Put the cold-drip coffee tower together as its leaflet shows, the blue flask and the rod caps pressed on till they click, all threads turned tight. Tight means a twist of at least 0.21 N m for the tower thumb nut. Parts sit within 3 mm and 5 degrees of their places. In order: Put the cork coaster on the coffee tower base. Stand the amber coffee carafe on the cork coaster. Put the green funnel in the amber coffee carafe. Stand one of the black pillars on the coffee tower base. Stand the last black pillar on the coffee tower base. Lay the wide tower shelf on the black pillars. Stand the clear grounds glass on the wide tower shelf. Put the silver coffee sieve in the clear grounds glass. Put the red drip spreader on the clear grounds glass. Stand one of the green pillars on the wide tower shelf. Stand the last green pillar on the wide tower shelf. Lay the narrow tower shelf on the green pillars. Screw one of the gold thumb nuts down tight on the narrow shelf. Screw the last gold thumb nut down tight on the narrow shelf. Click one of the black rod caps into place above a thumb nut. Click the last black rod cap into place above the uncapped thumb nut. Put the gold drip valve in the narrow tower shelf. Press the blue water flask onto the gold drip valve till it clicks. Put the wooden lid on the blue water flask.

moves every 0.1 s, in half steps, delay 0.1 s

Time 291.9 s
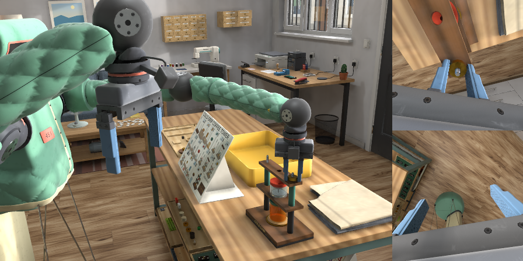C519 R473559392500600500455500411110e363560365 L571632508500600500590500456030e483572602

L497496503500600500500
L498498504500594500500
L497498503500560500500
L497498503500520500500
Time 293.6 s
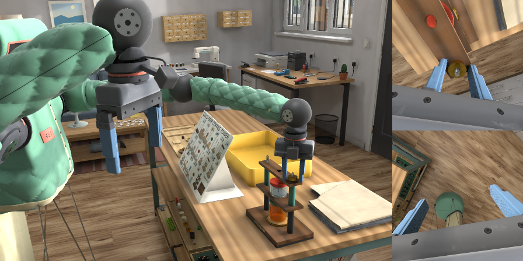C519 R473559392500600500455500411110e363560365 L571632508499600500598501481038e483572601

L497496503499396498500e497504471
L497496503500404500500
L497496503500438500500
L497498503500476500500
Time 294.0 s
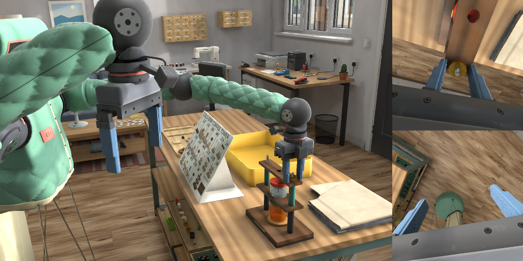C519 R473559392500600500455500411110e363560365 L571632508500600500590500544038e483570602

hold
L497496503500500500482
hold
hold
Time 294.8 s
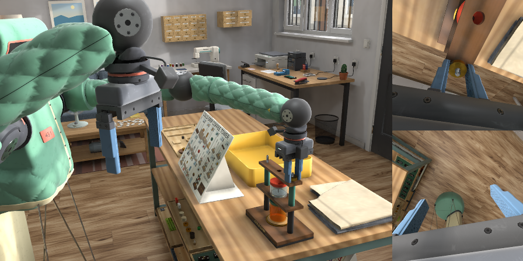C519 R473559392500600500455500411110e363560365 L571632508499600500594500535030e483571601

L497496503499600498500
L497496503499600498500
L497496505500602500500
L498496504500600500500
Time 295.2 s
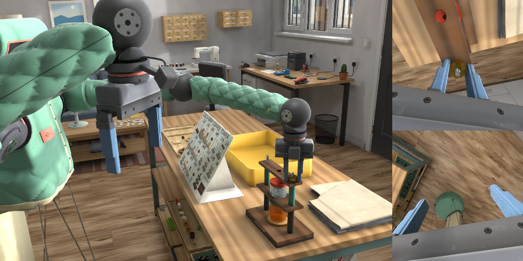C519 R473559392500600500455500411110e363560365 L571632508500600500593500462029e483572602

L497498503500602500500
L497498503500594500500
L497498503500558500500
L497498503500520500500
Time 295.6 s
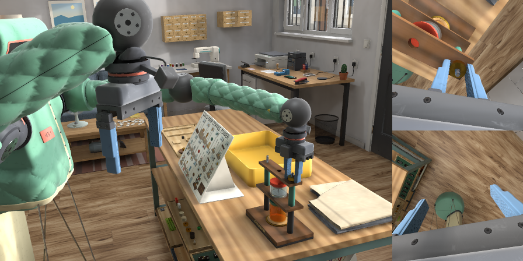C519 R473559392500600500455500411110e363560365 L571632508500600500553500415028e483573602

hold
hold
L497498503500502500511
hold
hold
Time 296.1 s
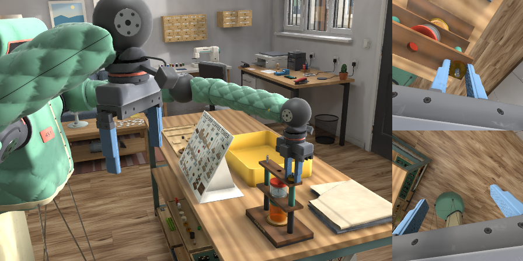C519 R473559392500600500455500411110e363560365 L571632508500600500552500414038e483573602

hold
L497496503500476500500
L497496503500434500500
L497496503500406500500
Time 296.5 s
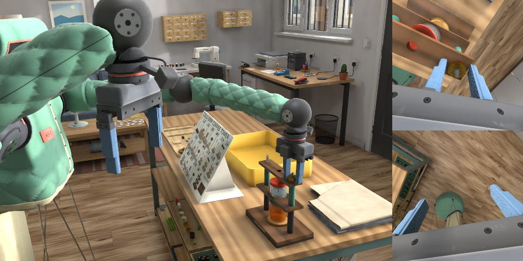C519 R473559392500600500455500411110e363560365 L571632508499600500563500422039e483573601

L497496503500398500500
L497496503500396500500
L497496503500394500500
L497496503500394497500e495502470
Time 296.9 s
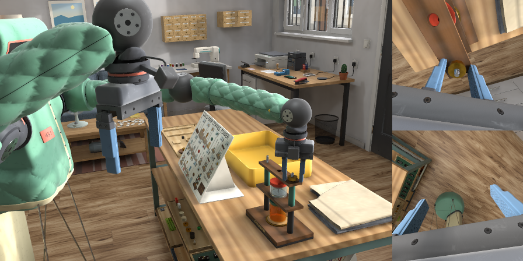C519 R473559392500600500455500411110e363560365 L571632508499600500599501488039e483572601

L497496503500396497500
L497496503500418500500
L497496503498460501500
L497496503500490500500
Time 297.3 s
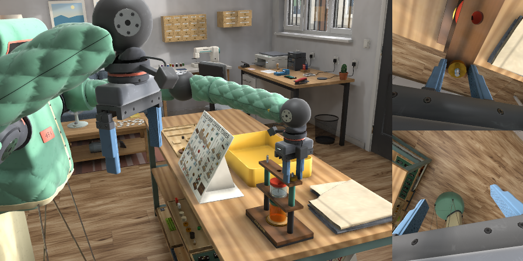C519 R473559392500600500455500411110e363560365 L571632508500600500586500550039e483570601

hold
L497496503500500500481
hold
hold
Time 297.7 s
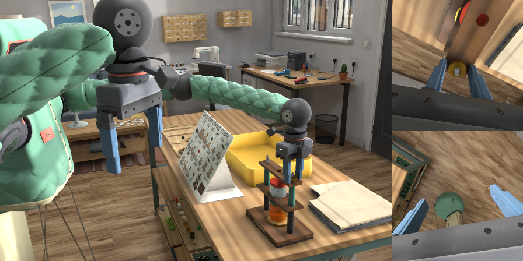C519 R473559392500600500455500411110e363560365 L571632508500600500586500552037e483570601

hold
hold
hold
L497496503499524498490
L497496503499564498500
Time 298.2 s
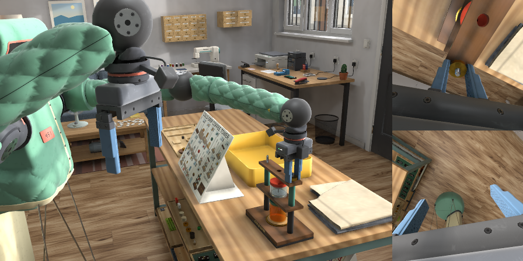C519 R473559392500600500455500411110e363560365 L571632508500600500586500551028e483570602

L497496503500592500500
L497496503500600500490
L498498504500602500500
L497498505500602500500
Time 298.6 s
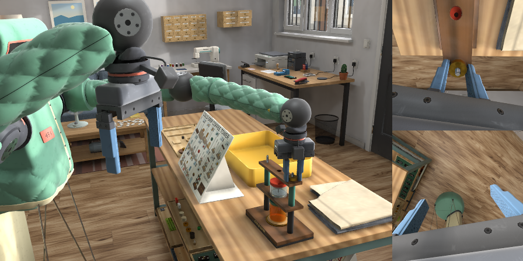C519 R473559392500600500455500411110e363560365 L571632508500600500599500488028e483572602

L498498504500604500500
L497498503500602500500
L497498503500578500500
L497498503500540500500
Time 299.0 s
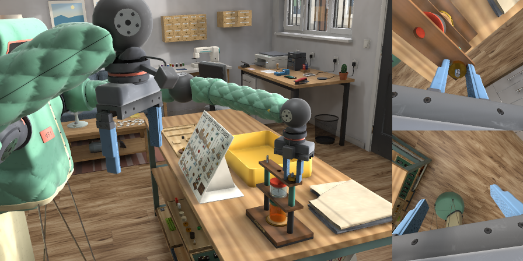C519 R473559392500600500455500411110e363560365 L571632508500600500565500424029e483573602

L496496501
hold
hold
L496496501500538500490
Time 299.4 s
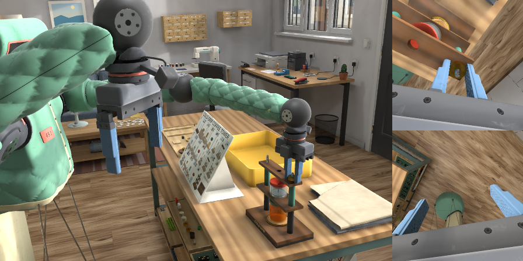C519 R473559392500600500455500411110e363560365 L571632508500600500558500418027e483573602

L496496501500578500500
L497496503500594500490
L498498504500594500490
L497498503500594500500
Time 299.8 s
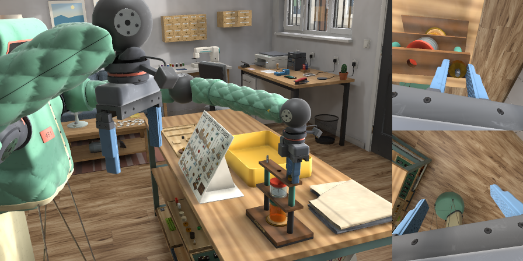C519 R473559392500600500455500411110e363560365 L571632508500600500500500400029e483573602

L497498503500588500500
L497498503500554500500
L497496503500522500500
hold
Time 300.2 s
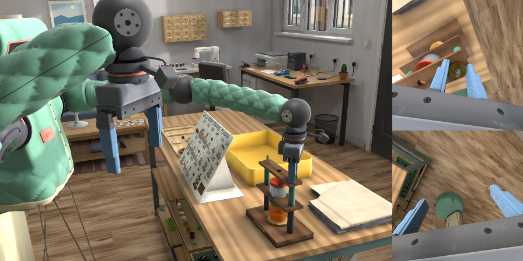C519 R473559392500600500455500411110e363560365 L571632508500600500460500408029e483574602

hold
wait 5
L497494503500500500511
hold
hold
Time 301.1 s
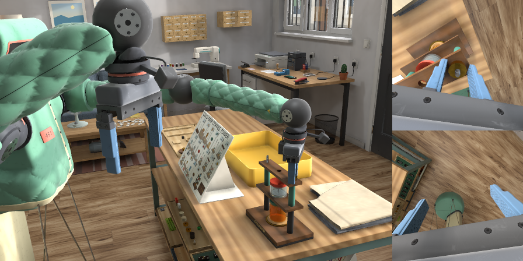C519 R473559392500600500455500411110e363560365 L571632508500600500460500408040e483574602

hold
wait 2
L497470505
L493444514
L483432538
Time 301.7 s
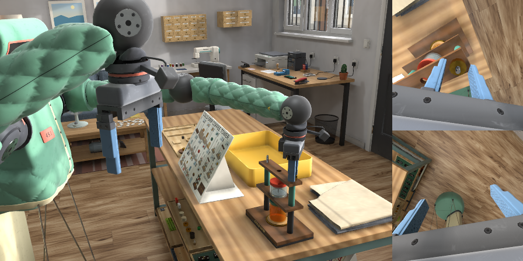C519 R473559392500600500455500411110e363560365 L571626509500600500460500408040e483571603

L470438567500498500505e502470558
L464452594500494500500
L460472602500490500500
L459482603498484501500
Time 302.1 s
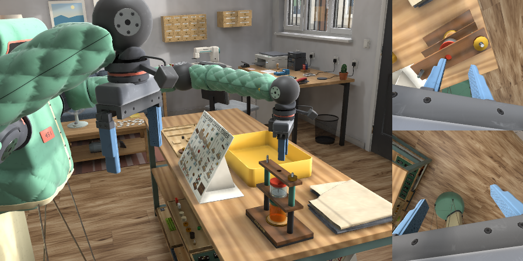C519 R473559393500600500455500411110e363560365 L564617526501600500463501407045e483564626

L457482604500480503500
L457482604500478503500
L456480606500478500500
L456480606500480500500
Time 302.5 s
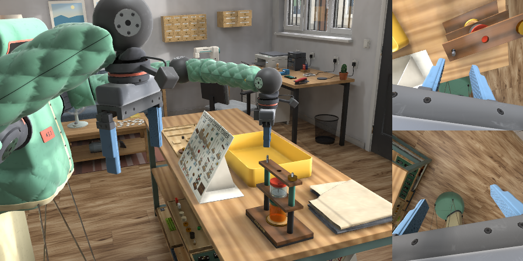C519 R473559392500600500455500411110e363560365 L555613548501600500478500402045e479561651

L456480608500480503500e473492589
L457482607500478503500
L457484604501478502500
L457488607501478502500
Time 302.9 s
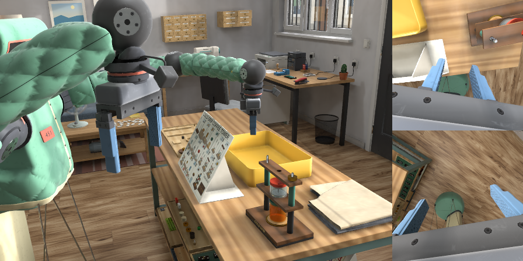C519 R473559393500600500455500411110e363560365 L546610571500600500493500400045e471559674

L457490607500480500500
L456494608498480501500e455506583
L456498608500478503500e451506581
L456498606501478502500e451506573
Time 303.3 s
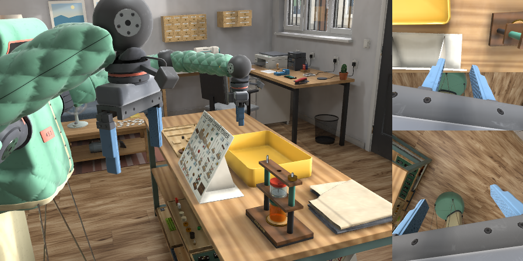C519 R473559393500600500455500411110e363560365 L537609594500600500509500400045e459559695

L459496603500480500500e450506568
L457496604500480500500
L457498604501480502500
L457498607501478502500
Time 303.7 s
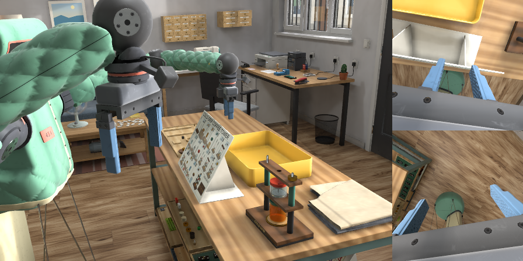C519 R473559392500600500455500411110e363560365 L528609616500600500524500403045e445561712

L457498604498478501500
L459498606498480501500e435512560
L457498604500480500500e433510557
L457496604500480500500e433512551
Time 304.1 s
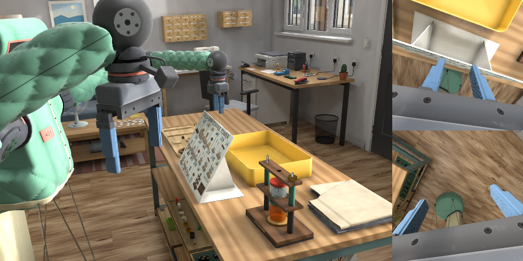C519 R473559393500600500455500411110e363560365 L520609638500600499539499408045e429563727

L457498607501478502500e429512550
L459498606501478502500
L457498604500480500500
L456498606500480500500
